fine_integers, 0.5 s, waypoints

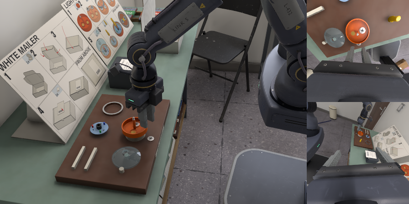R 446 -88 317, 0 90 -43, 89 20 40, 110. L 444 427 100, 0 0 -100, -22 -98 0, 23. Base. Camera 149 1024 670, 33 -72 -61, -92 -38 -5
44640,-8804,31726,-11906,-19310,-12133,11000,44434,42650,9973,31207,-3490,-26,2251,0,0,0

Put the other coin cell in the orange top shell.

44661,-8809,31715,-11898,-19323,-12151,11000,44087,42783,5931,31315,-2245,-45,2251,6,4,0
